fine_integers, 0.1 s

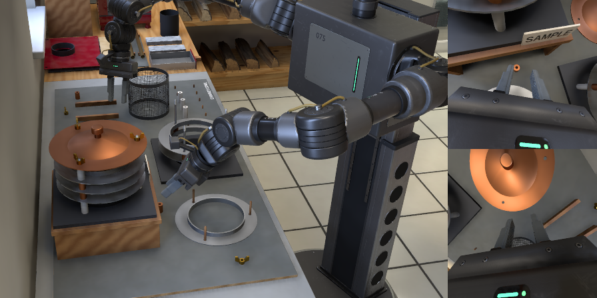R 502 -557 115, 20 18 -96, 60 -80 -2, 34. L 603 -92 83, 42 -48 -77, -76 -65 0, 34. Base. Camera 1291 1017 1019, -52 -67 -53, -80 60 3
50177,-55697,11549,-28591,-9557,-3810,3419,60334,-9220,8290,24660,-11356,8901,3403,0,0,0

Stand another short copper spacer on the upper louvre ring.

50793,-61864,10772,-29463,-6818,-4907,3419,61743,-9927,6405,24722,-11236,9015,3403,1,1,4
